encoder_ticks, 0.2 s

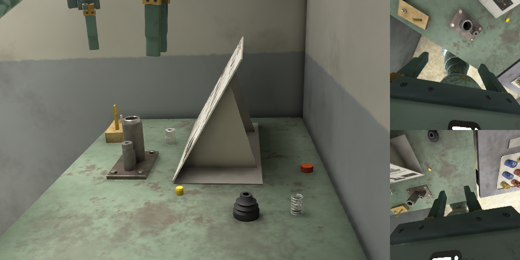R joints 142 41 -120 90 -93 116 -157, 485 -257 328, -7 3 -100, -36 -93 0, 40. L joints 132 33 -98 112 156 -110 112, 396 115 306, 0 0 -100, 0 -100 0, 110. Torso joints 307. Base. Camera 384 -884 400, 23 92 -31, 97 -25 -5
3666,2517,682,3067,986,3365,265,40,3555,2427,935,3319,3823,796,3324,110,307,0,0,2048

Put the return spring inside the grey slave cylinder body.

3590,2489,697,2992,1007,3334,421,40,3555,2426,935,3318,3823,796,3323,110,307,0,0,2048
